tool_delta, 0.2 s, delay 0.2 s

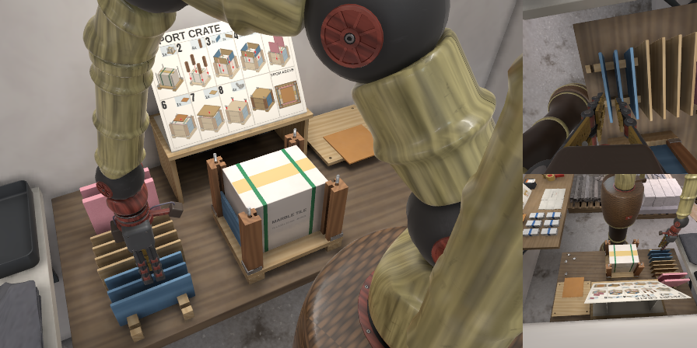R -259 770 550, 0 100 0, -33 0 94, 21. Base. Camera 917, -2 67 74, 100 3 0

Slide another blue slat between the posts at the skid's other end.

R515493520500501488500 B500500500
